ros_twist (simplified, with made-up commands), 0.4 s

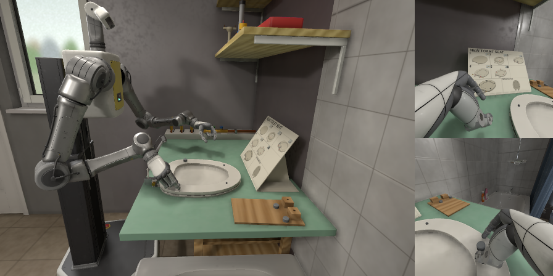R 375 -307 827, 57 5 -82, 9 -100 0, 18, tips 15 27 134, 16 75 136, 7 46 77, -10 44 70. L 601 59 900, 13 -69 -71, -96 10 -27, 21, tips 14 -26 134, 16 -77 135, 7 -47 80, -11 -43 71. Base. Camera 329 -1107 1281, 20 93 -30, 98 -21 2

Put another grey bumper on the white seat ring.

right_twist: {linear: {x: 0.036, y: -0.055, z: 0.058}, angular: {x: 0.01, y: 0.02, z: 0.04}}
right_gripper: {position: 0.017}
right_thumb: {thumb_x: 0.000, thumb_y: 0.000, thumb_z: 0.000}
right_index: {index_x: 0.001, index_y: -0.003, index_z: 0.000}
right_middle: {middle_x: -0.001, middle_y: 0.000, middle_z: 0.003}
right_ring: {ring_x: 0.000, ring_y: 0.000, ring_z: 0.000}
left_twist: {linear: {x: 0.000, y: 0.000, z: 0.000}, angular: {x: 0.00, y: 0.00, z: 0.00}}
left_gripper: {position: 0.021}
left_thumb: {thumb_x: 0.000, thumb_y: 0.000, thumb_z: 0.000}
left_index: {index_x: 0.000, index_y: 0.000, index_z: 0.000}
left_middle: {middle_x: 0.000, middle_y: 0.000, middle_z: 0.000}
left_ring: {ring_x: 0.000, ring_y: 0.000, ring_z: 0.000}
cmd_vel: {linear: {x: 0.000, y: 0.000}, angular: {z: 0.000}}
